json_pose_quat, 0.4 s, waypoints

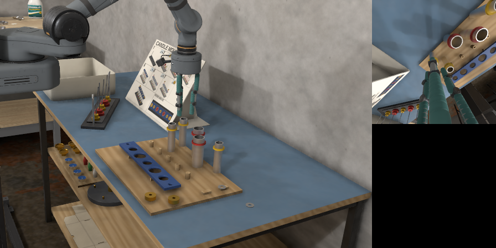R 564 -105 143, 0 0 -100, -3 -100 0, 39. Base. Camera -215 -1425 693, 48 80 -37, 87 -50 5
{"arm": {"position": [0.564, -0.105, 0.143], "rotation": [0.001, 1.000, -0.017, 0.001], "gripper": 0.039}, "base": [0.000, 0.000, 0.000]}

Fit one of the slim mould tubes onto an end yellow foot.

{"arm": {"position": [0.566, -0.104, 0.112]}}
